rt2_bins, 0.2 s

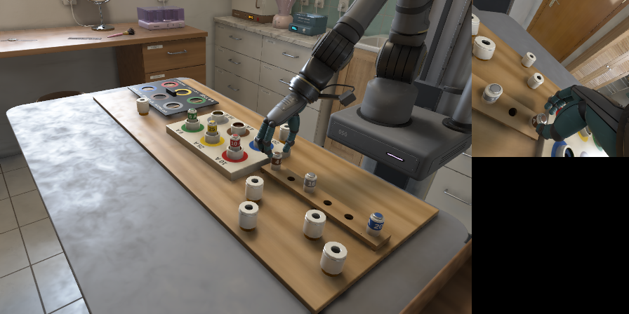R 492 6 73, -1 0 -100, 97 -25 -1, 28, tips 13 20 104, 20 61 105, 5 60 105. Base. Camera 938 408 408, -55 -66 -52, -78 62 4

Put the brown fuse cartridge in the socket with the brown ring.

0 128 128 122 128 128 128 187 128 131 128 128 125 129 128 126 129 128 128 128
